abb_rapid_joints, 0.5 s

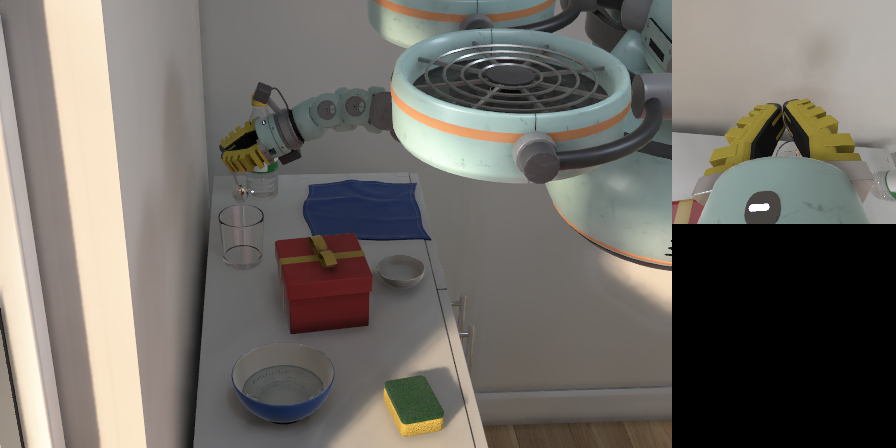R joints -87 16 19 14 -126 16 -49, 442 579 235, 3 90 -43, 95 10 29, 0. Torso joints 670. Camera -1223 508 1084, 86 -6 -51, -6 -100 1
MoveAbsJ [-86.6,15.6,18.5,13.7,-126.2,15.7,-48.8], vmax, fine, tool0;
g_MoveTo 0.0;
Set_torso [670.2];

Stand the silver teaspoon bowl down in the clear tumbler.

MoveAbsJ [-79.8,15.7,11.5,10.2,-122.8,11.9,-66.1], vmax, fine, tool0;
g_MoveTo 0.1;
